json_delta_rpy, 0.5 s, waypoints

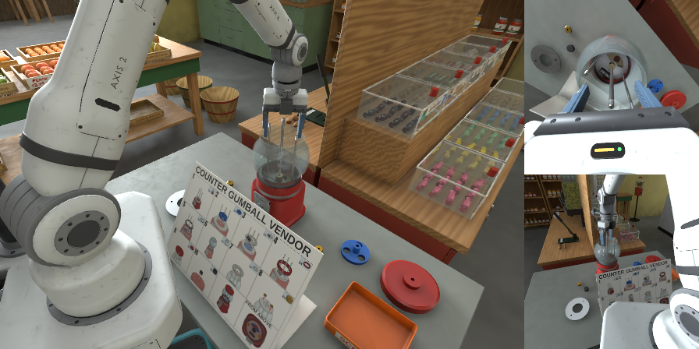R 540 245 316, 0 1 -100, 91 -42 -1, 84. Base. Camera 191 -361 722, 34 70 -63, 91 -42 2

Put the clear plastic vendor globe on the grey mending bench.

{"arm": {"position": {"x": 0.0, "y": -0.1, "z": -16.5}, "rotation": {"roll": 0.0, "pitch": -0.1, "yaw": 0.0}, "grip": 0.98}, "base": {"forward": 0.1, "left": 0.0, "turn_left": 0.0}}
